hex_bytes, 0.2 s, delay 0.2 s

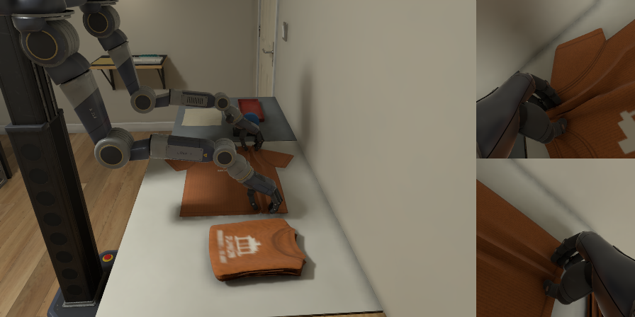R 81 646 888, 3 100 1, 100 -3 6, 34, tips 15 24 123, 21 72 125, 4 74 125, -12 70 122, -28 72 109. L 55 646 1305, 3 100 0, -100 3 -6, 28, tips 16 -29 123, 21 -71 125, 4 -73 125, -12 -69 122, -28 -71 109. Base. Camera 661, 0 47 88, 100 0 0

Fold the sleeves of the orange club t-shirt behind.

800800800800800800D7480884F7F58007D67FD8007E08038007F28008017F1800802803806800800800B518037ED7FF80080E7F780080C7FF8008108007FF80C800800800800
